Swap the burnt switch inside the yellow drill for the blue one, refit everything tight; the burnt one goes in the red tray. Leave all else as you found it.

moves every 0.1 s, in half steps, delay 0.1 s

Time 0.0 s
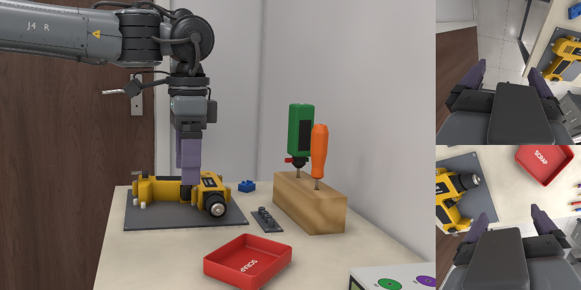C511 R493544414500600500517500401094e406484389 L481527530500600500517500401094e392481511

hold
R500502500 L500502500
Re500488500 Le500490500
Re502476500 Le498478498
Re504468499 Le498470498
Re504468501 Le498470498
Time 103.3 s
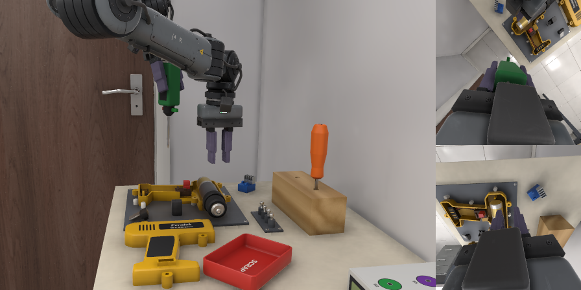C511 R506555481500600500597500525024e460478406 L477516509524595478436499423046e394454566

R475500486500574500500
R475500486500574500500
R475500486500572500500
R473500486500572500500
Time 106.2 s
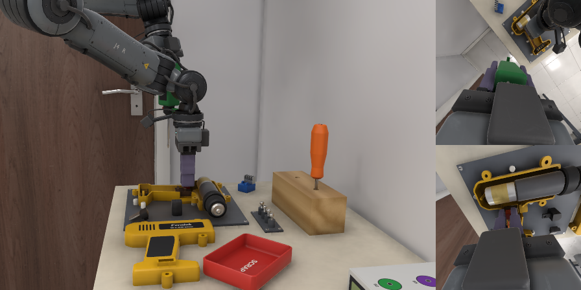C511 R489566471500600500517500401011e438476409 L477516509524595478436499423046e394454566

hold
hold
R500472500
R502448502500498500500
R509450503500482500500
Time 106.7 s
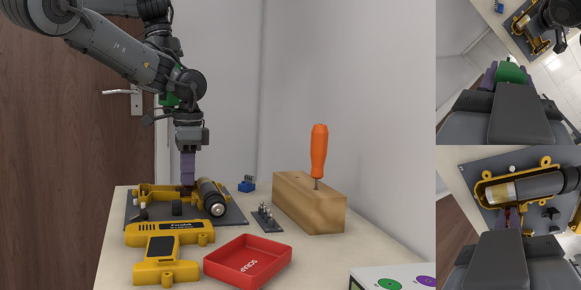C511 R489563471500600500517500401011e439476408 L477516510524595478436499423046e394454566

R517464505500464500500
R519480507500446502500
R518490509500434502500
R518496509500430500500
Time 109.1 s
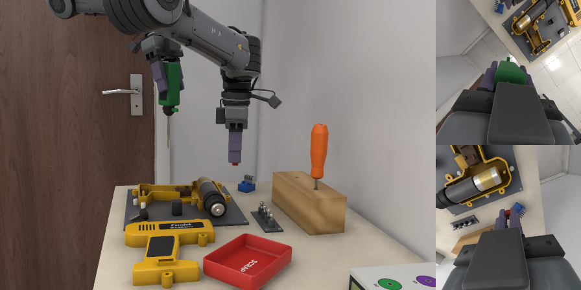C511 R517554483500600500494500600011e478475409 L477516509524595478436499423046e394454566

R520504509500428500500
R517506507500430500500
R515510506500434502500
R513526506500454502500
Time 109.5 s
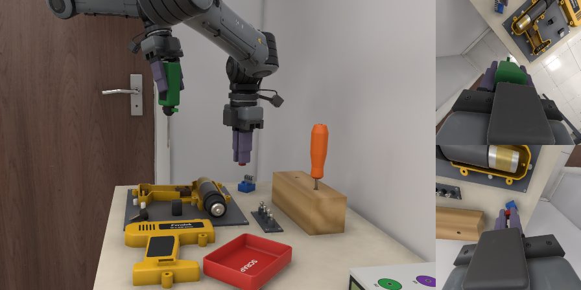C511 R521555485500600500442500582011e489470413 L477516510524595478436499423046e394454566

R513540508500480500500
R509530505500494500500
hold
hold
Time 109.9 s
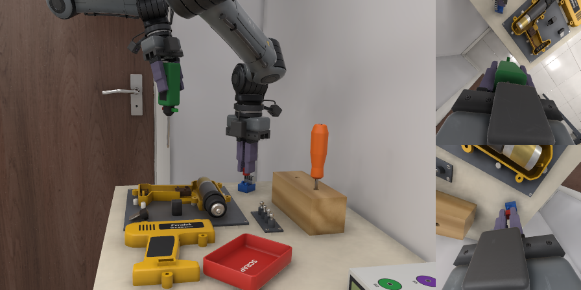C511 R524562486499600500426500567011e495466417 L477516510524595478436499423046e394454566

hold
hold
hold
R500518500
R500534500500500498500
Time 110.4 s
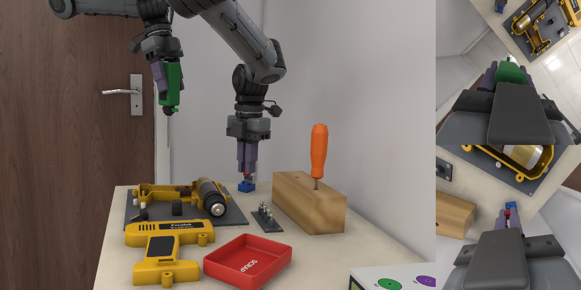C511 R524562486499600500426500567011e495466417 L477516509524595478436499423046e394454566

R500530502
R502518502
R502508500
hold
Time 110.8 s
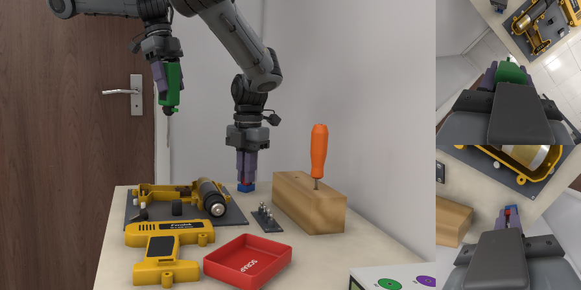C511 R524568486500600500426500567011e495466420 L477516510524595478436499423046e394454566

hold
R500502500500500500513
hold
hold
hold
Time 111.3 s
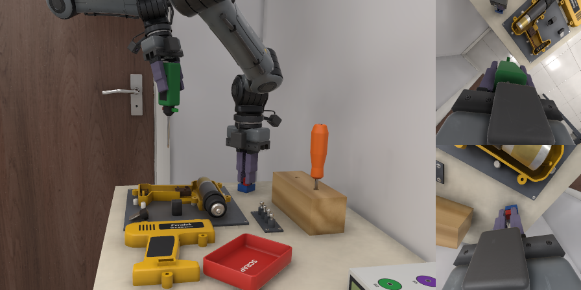C511 R524568486500600500426500567020e495465420 L477516510524595478436499423046e394454566

hold
hold
R498484500e492506489
R498458500e492510477
R489442494500494500522e492512467
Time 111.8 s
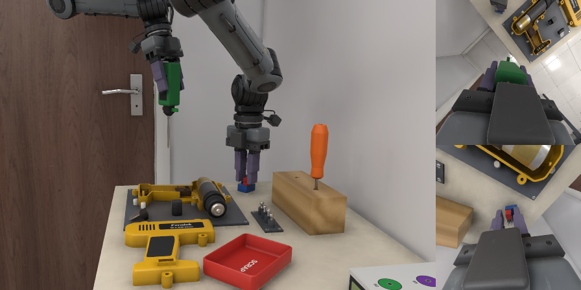C511 R524567486500600500426500567024e495466419 L477516510524595478436499423046e394454566

R475442486500484500500e488514464
R451458476500466500500e481516459
R423480464500444500500e479516449
R406496457498432500500e483512444
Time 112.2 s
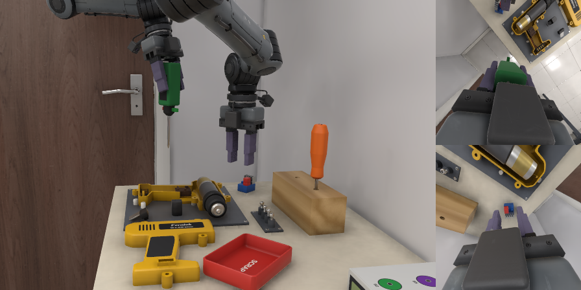C511 R518555483501600500417500556044e492469410 L477516510524595478436499423046e394454566

R401502454498430502500e487508445
R406506457500430502500e495504448
R412514458500430502500e503498455
R432530469498446500500
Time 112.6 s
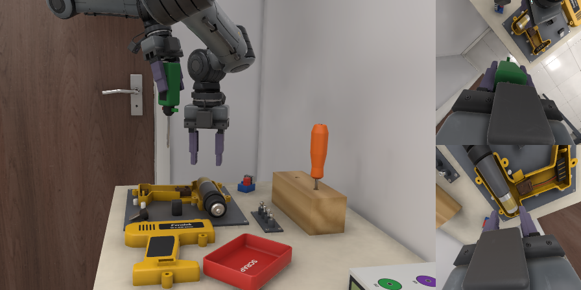C511 R497555474500600500400500507046e489471398 L477516510524595478436499423046e394454566

R461550482500474500500
R485546492
R497522496
hold
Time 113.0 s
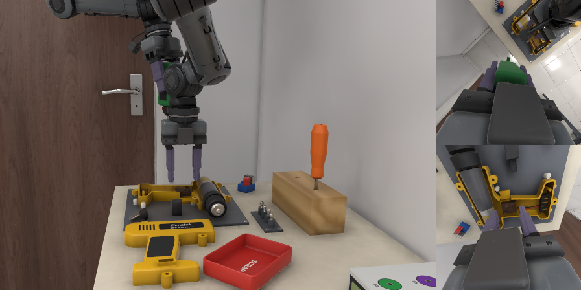C511 R487563469501600500402501482046e491470394 L477516509524595478436499423046e394454566

hold
hold
hold
R500514500
R498526500
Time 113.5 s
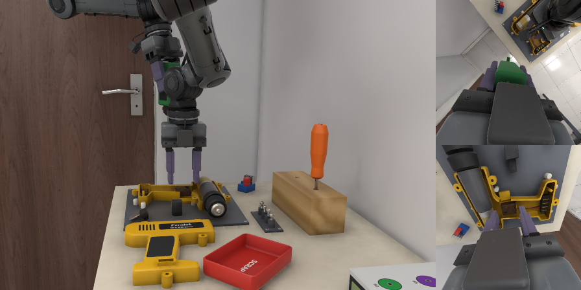C511 R487564469500600500402500483046e491470394 L477516509524595478436499423046e394454566

R500528500
R500522500
R500512500
hold
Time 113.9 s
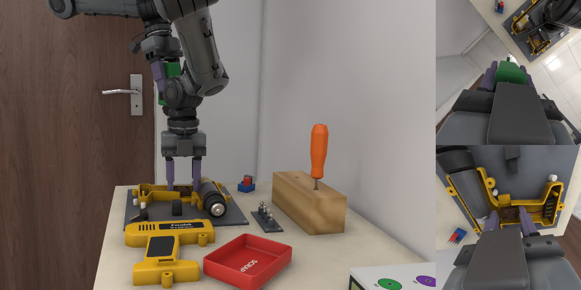C511 R487569469500600500402500483046e491470396 L477516509524595478436499423046e394454566

hold
R502500502500500500460
R502500500498500500460
R500500500500500500460
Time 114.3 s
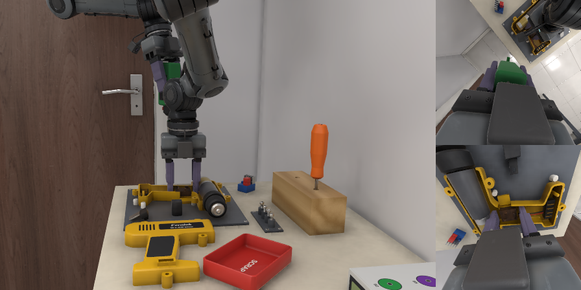C511 R487570469500600500402500483046e491470396 L477516509524595478436499423046e394454566

hold
R500500500500500500466
hold
hold
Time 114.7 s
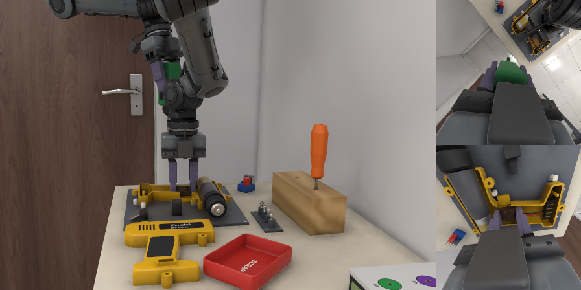C511 R487570469500600500402500483033e491470396 L477516510524595478436499423046e394454566

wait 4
R500472500
R502446498
R504440489e490502475
R508446476
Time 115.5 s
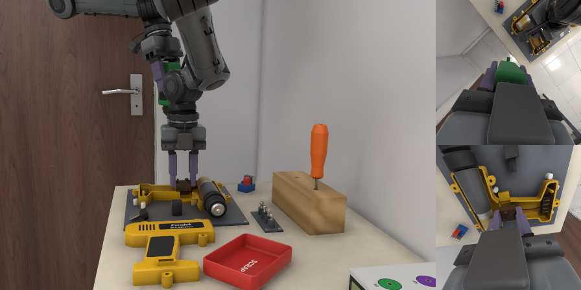C511 R487564469500600501402500483033e491470394 L477516510524595478436499423046e394454566

R520460448498494500500
R533476421498488500500
R539490406500488500500
R539498404500488500500e514466414
